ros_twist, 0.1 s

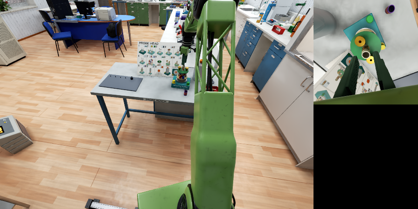R 919 -246 196, 0 0 -100, -76 65 0, 32. Base. Camera 21 176 679, 71 -16 -69, -22 -97 0

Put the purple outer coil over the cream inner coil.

twist: {linear: {x: -0.003, y: 0.000, z: 0.037}, angular: {x: 0.00, y: 0.00, z: 0.00}}
gripper: {position: 0.032}
cmd_vel: {linear: {x: 0.000, y: 0.000}, angular: {z: 0.00}}
